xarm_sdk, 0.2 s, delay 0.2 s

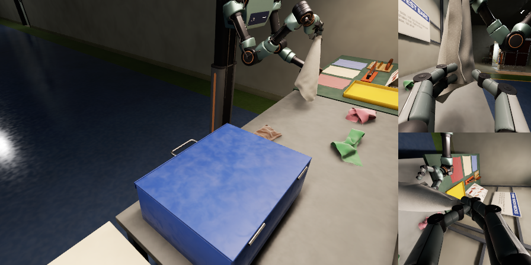R 497 -39 1246, 12 88 -47, 10 46 88, 0, tips 0 2 142, 12 1 146, -12 4 148. L 477 43 1012, 8 -97 23, -100 -8 0, 26, tips 0 22 145, 12 -21 147, -12 -21 147. Base. Camera 896 -1427 1458, -56 63 -54, 75 66 0
right.set_servo_cartesian([497.2, -38.7, 1245.8, 117.9, -2.2, 171.2])
right.set_gripper_position(0)
right.move_thumb(0.0, 2.0, 142.4)
right.move_index(11.5, 1.2, 146.2)
right.move_middle(-11.5, 3.8, 147.9)
left.set_servo_cartesian([476.7, 43.0, 1012.4, 0.3, -76.9, 94.5])
left.set_gripper_position(175)
left.move_thumb(0.0, 22.0, 145.5)
left.move_index(11.5, -21.0, 146.8)
left.move_middle(-11.5, -21.0, 146.8)
base.move(0.0, 0.0, 0.0)

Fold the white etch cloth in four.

right.set_servo_cartesian([497.3, -38.2, 1245.8, 117.9, -2.2, 171.2])
right.move_thumb(0.0, 25.0, 125.7)
right.move_index(11.5, -21.3, 132.0)
right.move_middle(-11.5, -22.7, 131.2)
left.set_servo_cartesian([476.5, 45.2, 1012.3, 0.3, -76.9, 94.6])
left.set_gripper_position(173)
left.move_thumb(0.0, 21.8, 146.0)
left.move_index(11.5, -20.4, 146.3)
left.move_middle(-11.5, -20.4, 146.3)
base.move(0.2, 0.0, 0.0)
